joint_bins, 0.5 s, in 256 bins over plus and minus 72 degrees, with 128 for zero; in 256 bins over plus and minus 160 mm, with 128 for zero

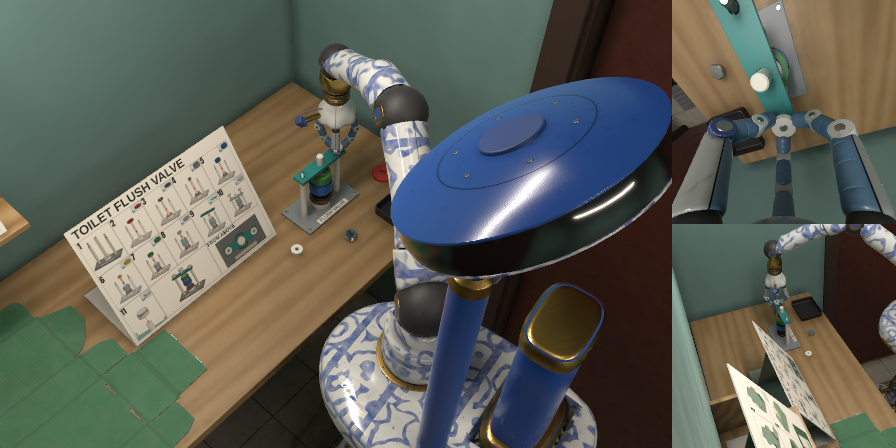R joints 47 50 16 69 -14 63 27, 516 -357 165, -1 0 -100, 55 -84 0, 21, tips 0 -19 145, 16 9 146, -16 9 146. Torso joints 582. Base. Camera -244 680 1472, 37 -50 -78, -80 -59 0

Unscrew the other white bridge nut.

139 133 150 127 109 133 41 11 128 128 128 128 128 128 128 128 128 128 128 128 128
